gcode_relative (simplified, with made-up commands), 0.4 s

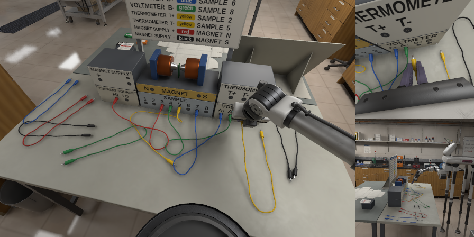R 715 -130 110, 50 1 -87, 4 -100 1, 11. Base. Head 12 49. Camera 247 16 598, 65 14 -75, 21 -98 0

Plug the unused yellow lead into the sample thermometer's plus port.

G91 G1 X13.5 Y42.9 Z30.5 A-0.1 B-0.1 C-1.9 S0.0
